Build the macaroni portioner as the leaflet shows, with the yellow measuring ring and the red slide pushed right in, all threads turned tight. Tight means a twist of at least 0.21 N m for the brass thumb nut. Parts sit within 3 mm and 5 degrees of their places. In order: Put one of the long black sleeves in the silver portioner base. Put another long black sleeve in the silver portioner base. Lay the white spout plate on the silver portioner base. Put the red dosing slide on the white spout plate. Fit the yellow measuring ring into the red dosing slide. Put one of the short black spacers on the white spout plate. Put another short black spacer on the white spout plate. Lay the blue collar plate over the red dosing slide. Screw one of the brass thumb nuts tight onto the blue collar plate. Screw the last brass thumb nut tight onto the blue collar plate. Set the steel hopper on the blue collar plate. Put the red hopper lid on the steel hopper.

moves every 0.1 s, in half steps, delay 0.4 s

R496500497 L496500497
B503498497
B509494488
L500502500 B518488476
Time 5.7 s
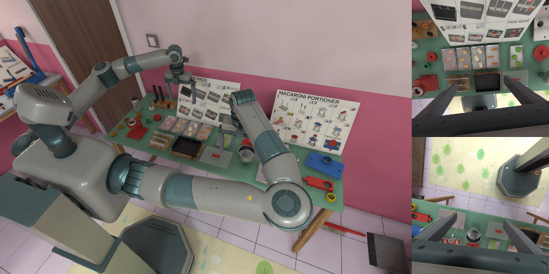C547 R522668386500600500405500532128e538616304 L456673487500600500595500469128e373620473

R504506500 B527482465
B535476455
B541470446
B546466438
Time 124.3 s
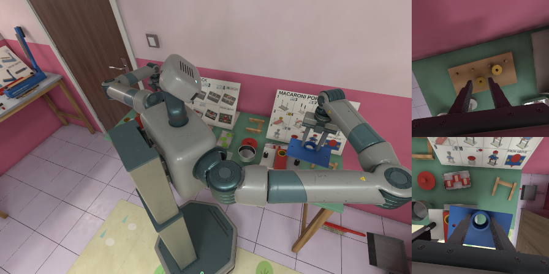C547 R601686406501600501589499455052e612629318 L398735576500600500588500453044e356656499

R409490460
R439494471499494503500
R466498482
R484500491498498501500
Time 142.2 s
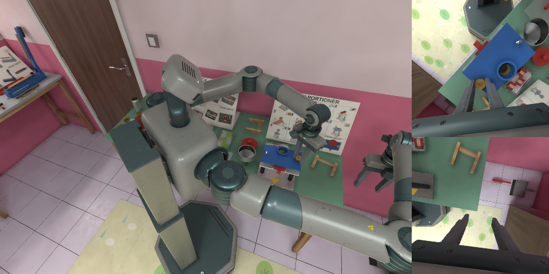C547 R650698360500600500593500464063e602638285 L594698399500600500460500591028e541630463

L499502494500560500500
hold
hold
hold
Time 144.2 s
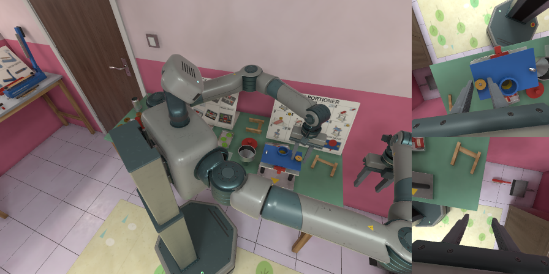C547 R650698360500600500593500464063e602637286 L593698398500600500404500526039e540628463

L498500496500344500500
L498502496502344499500e497490506
L499502498500344500500
L498500496500342500500e495484507
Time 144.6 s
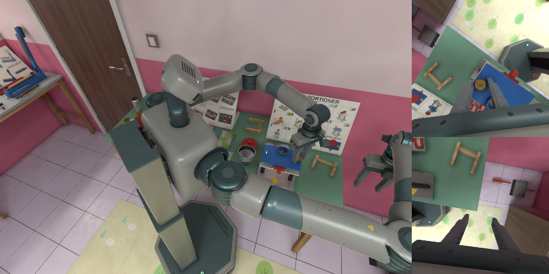C547 R650698360500600500593500464063e602637285 L594698398500600500412500453039e540626462

L498502496500342500500
L499502498500344500500e496482505
L498500496500344500500
L499500498500344500500
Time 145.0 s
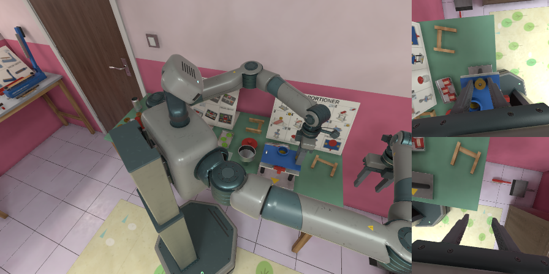C547 R650697360500600500593500464063e602637285 L594698398500600500478500402039e540623462

L498500496500344500500e496482502
L501500497500344500500
L500502496500348500500
L498502496500386500500e496486505
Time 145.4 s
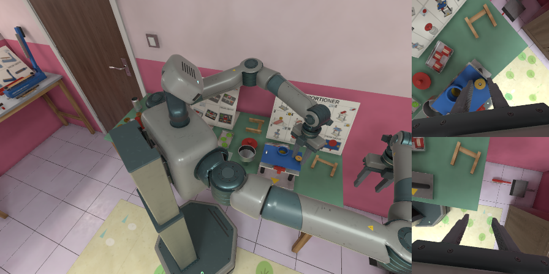C547 R650698360500600500593500464063e602637286 L593698398500600500560500420039e540620461

hold
L498502496500472500500
hold
hold
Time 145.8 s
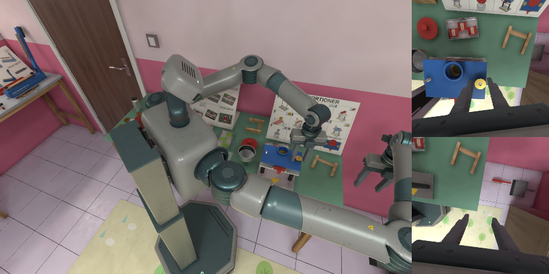C547 R650698360500600500593500464063e602637286 L594698398500600500600500503039e539615459

hold
L499500498500500500461
hold
hold
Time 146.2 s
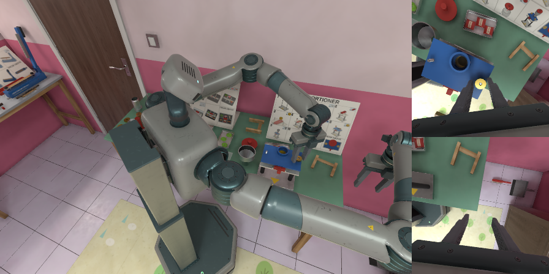C547 R650698360500600500593500464063e602637286 L593698398500600500597500522039e539614459

hold
L498500496500506500500
L499500498500544500500
L499500498500590500500
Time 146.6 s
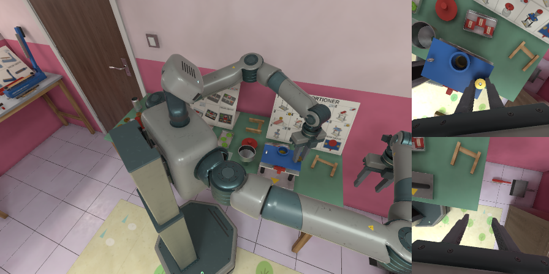C547 R650698360500600500593500464063e602637286 L594698398500600500597500523027e539614459

L499500498500628500500e501534520
L499500498500646500500
L499500498500652500500e500530518
L499500498500656500500
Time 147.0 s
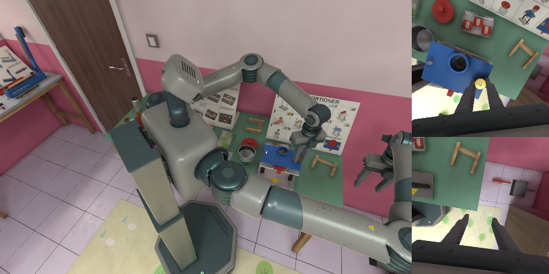C547 R650698360500600500593500464063e602637285 L594698398500600500599500511027e539614459

L501500497500656500500
L501500497500656500500e501532515
L501500497500656500500
L501500497500656500500e498524517
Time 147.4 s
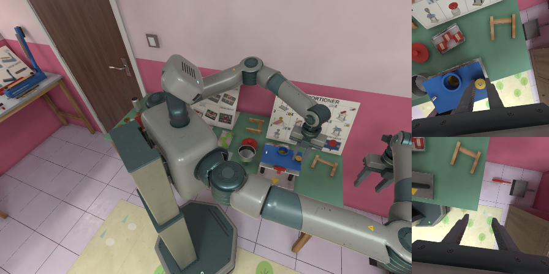C547 R650697360500600500593500464063e602637285 L593698398500600500578500437027e540618461

L501500497500658500500
L500500496498658501500
L500500496498656501500e501524511
L502500495498656501500
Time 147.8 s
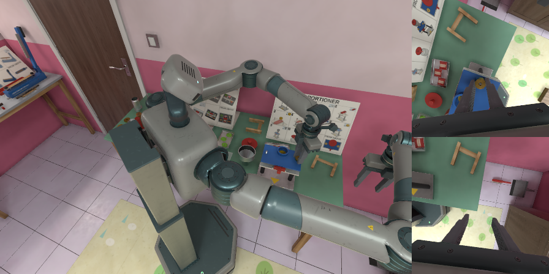C547 R650697360500600500593500464063e602637286 L593698399500600500503500400027e540622461

L500500496500656500500
L499500494500658500500e498518513
L499500494500658500500
L499500494500658500500
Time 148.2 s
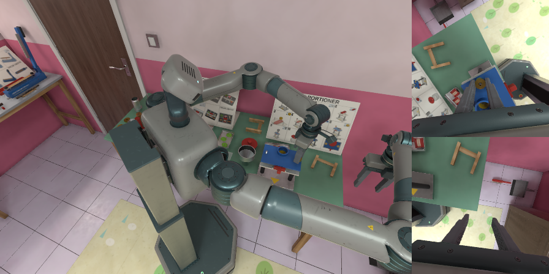C547 R650698360500600500593500464063e602637286 L593698399500600500426500433027e540626462

L499500494500656500500e498516510
L499500494500656500500
L497500495500656500500
L497500495501656502500e499516507
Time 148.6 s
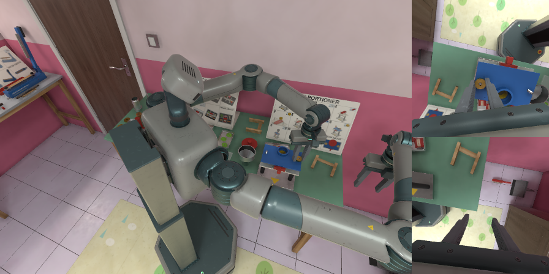C547 R650698360500600500593500464063e602637285 L594698399500600500401500513027e540628463

L497500495501656502500
L497500495501654502500e498510508
L497500495500652500500
L497500495500648500500
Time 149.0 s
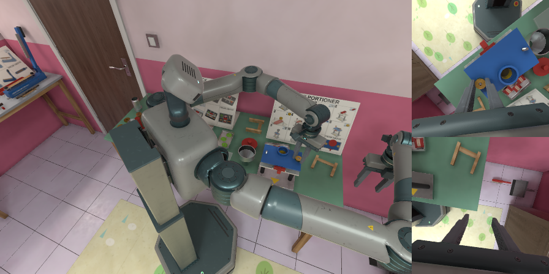C547 R650698360500600500593500464063e602637285 L594698399501600500445500584027e541630463

L496500497501616502500
L496500497501572502500
hold
hold
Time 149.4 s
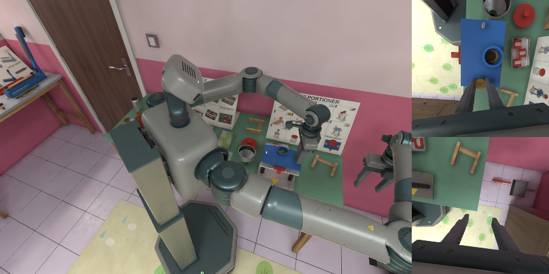C547 R650698360500600500593500464063e602637285 L594698398500600500527500596027e541631463

hold
hold
L496500497500452500512e497496511
L496500497500406500500
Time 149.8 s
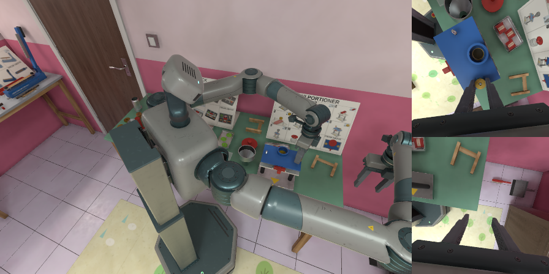C547 R650698360500600500593500464063e602638285 L594698398500600500563500578027e541632463

L496500497500368500500
L498502496501354502500e496496509
L501502497501348502500
L501502497500348500500
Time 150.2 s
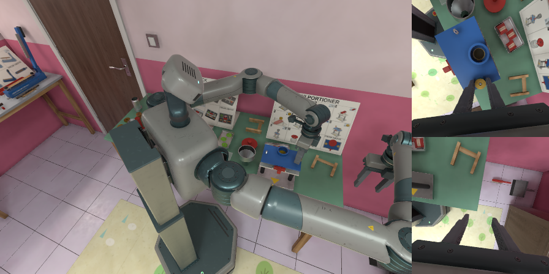C547 R650698360500600500593500464063e602637285 L594698398500600500554500584039e541632463

L501500497502346499500e496494509
L498500496502346499500
L498500496500346500500
L498502496500348500500e498496508
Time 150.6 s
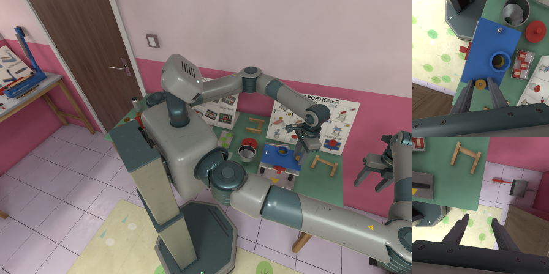C547 R650698360500600500593500464063e602637285 L593698398500600500478500598039e541631463

L499502498500348500500
L499502498500348500500e498490505
L498502496500346500500
L498500496500346500500
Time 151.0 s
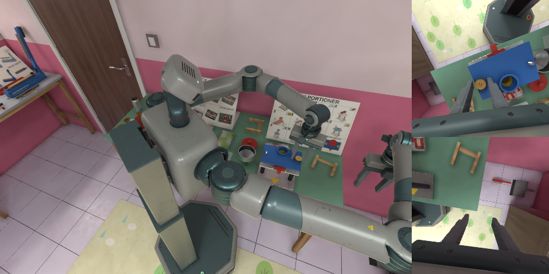C547 R650698360500600500593500464063e602637285 L593698398500600500412500548039e541629463

L498500496500346500500e498492505
L498500496500348500500
L498502496500348500500e497488506
L499502498500348500500
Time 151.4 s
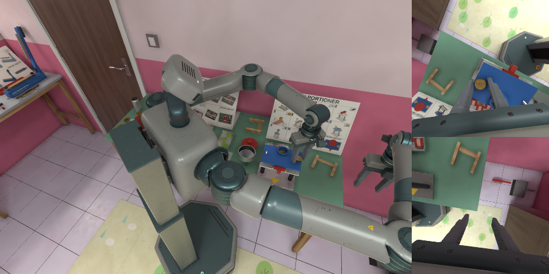C547 R650698360500600500593500464063e602637286 L593698398500600500406500467039e540627463

L499502498500346500500e497488506
L500500496500346500500
L500502496500346500500e496484505
L500500496500348500500
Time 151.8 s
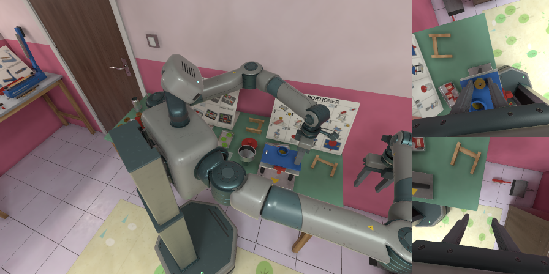C547 R650698360500600500593500464063e602637286 L593698398500600500462500407039e540625462

L499500498500348500500
L499502498500348500500e494482506
L499502498500346500500
L498500496500354500500
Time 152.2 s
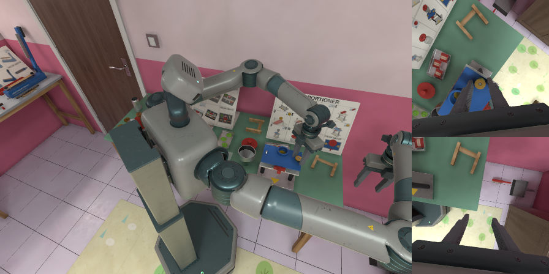C547 R650698360500600500593500464063e602637286 L593698398500600500545500411039e540622461

L498500496500394500500
L498500496500440500500
hold
hold
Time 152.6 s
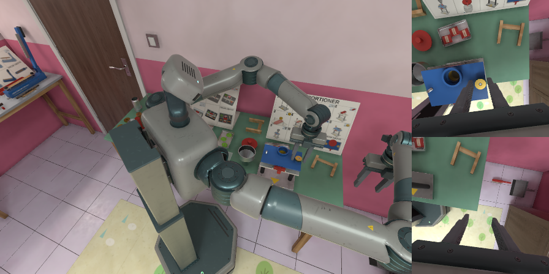C547 R650698360500600500593500464063e602637286 L593698398500600500597500474039e539617460

hold
hold
L499502498500500500461
hold
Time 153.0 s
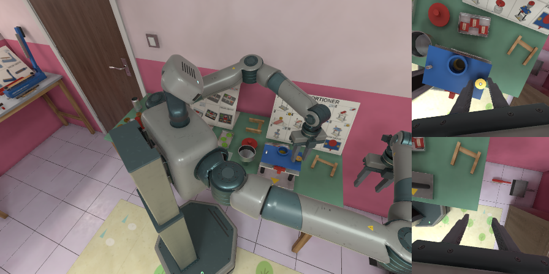C547 R650698360500600500593500464063e602638286 L593698398500600500600500510039e539616460

hold
L498502496
L498502496500508500500
L498502496500546500500e499512512
L498502496500592500500
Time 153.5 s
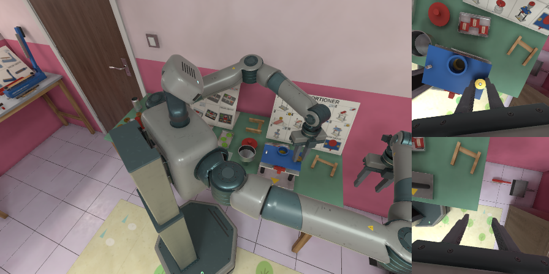C547 R650698360500600500593500464063e602637286 L593698398500600500600500510027e539616460

L498502496500628500500
L498502496500644500500e502532517
L498502496500650500500
L498502496500652500500
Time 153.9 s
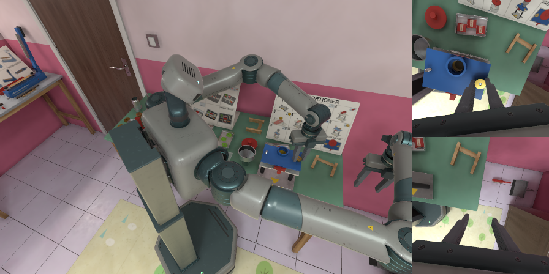C547 R650698360500600500593500464063e602637286 L593698398500600500600500498027e539616460

L498502496500654500500e501530515
L498502496500654500500
L498502496500654500500
L498502496500652500500e500526513
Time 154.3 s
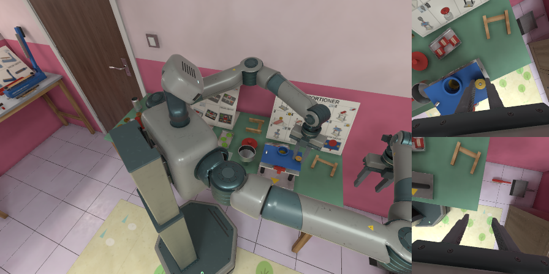C547 R650698360500600500593500464063e602637285 L593698398500600500561500421027e540620461

L498502496500652500500
L498502496500652500500
L498502496500654500500e499524514
L498502496500654500500
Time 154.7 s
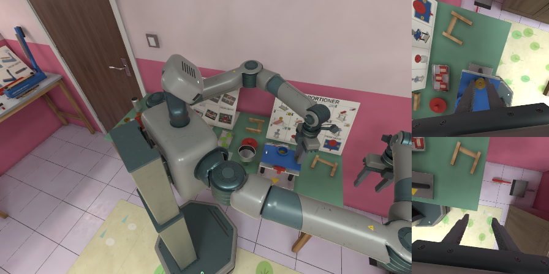C547 R650698360500600500593500464063e602637285 L593698399500600500492500400027e540623462

L498502496500654500500
L498502496500654500500e500518509
L498502496500654500500
L498502496500654500500
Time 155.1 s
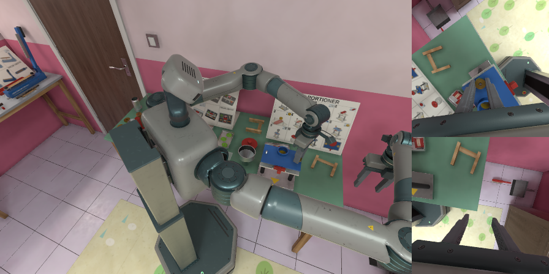C547 R650698360500600500593500464063e602637285 L593698399500600500420500440027e540626463

L498502496500652500500e500520509
L498502496500652500500
L498502496500652500500e498514510
L498502496500654500500
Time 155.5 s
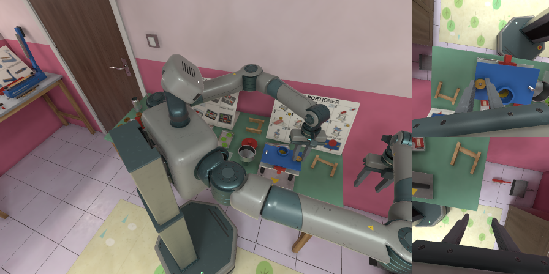C547 R650698360500600500593500464063e602637285 L594698399500600500405500531027e540629463

L498502496500654500500
L498502496500654500500e499512507
L498502496500654500500
L498502496500646500500
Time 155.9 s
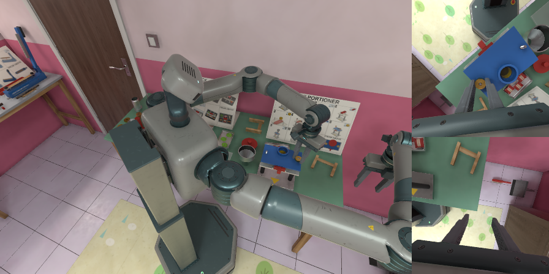C547 R650698360500600500593500464063e602637285 L594698399500600500450500587027e541630463

L498502496500606500500
L498502496500560500500
hold
hold
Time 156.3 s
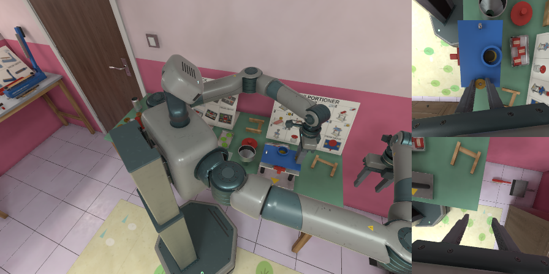C547 R650698360500600500593500464063e602638285 L594698398500600500541500591027e541632463

hold
hold
L498502496502454499512
L498502496502406499500e498498508
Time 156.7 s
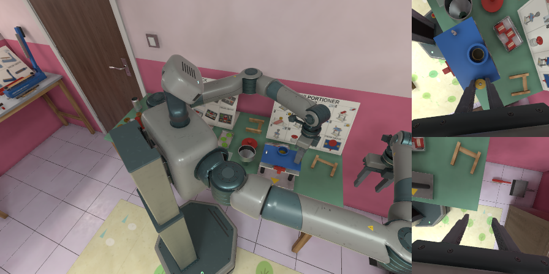C547 R650698360500600500593500464063e602638286 L594698398500600500563500577027e541632463

L498502496502370499500
L499502498500354500500e498490508
L499502498500350500500
L499502498500348500500
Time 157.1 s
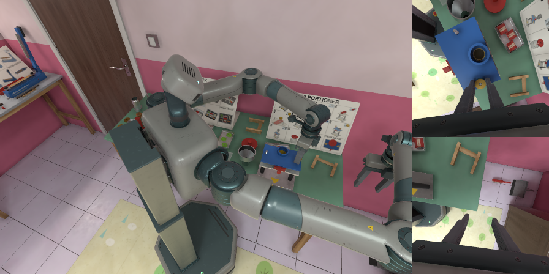C547 R650698360500600500593500464063e602638286 L593698398500600500554500584039e541632463

L499500498500348500500
L498500496500346500500e498494508
L498500496500346500500
L500502496502346499500
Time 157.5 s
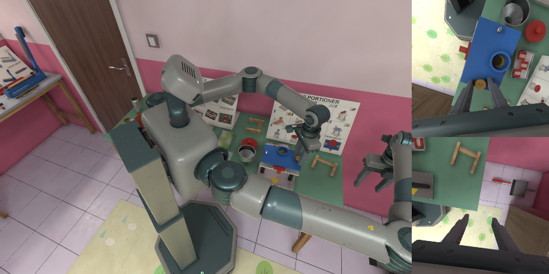C547 R650698360500600500593500464063e602638285 L593698398500600500479500598039e541631463

L500502496500348500500
L500502496500348500500e498494505
L499502498500348500500
L499500498500346500500
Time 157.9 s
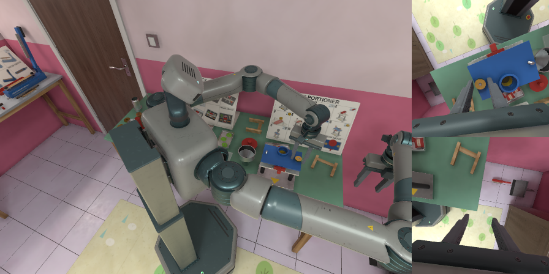C547 R650698360500600500593500464063e602638286 L593698399500600500413500549039e541629463

L498500496500346500500e498490505
L498500496500346500500
L498502496500348500500
L498502496500348500500e497490506
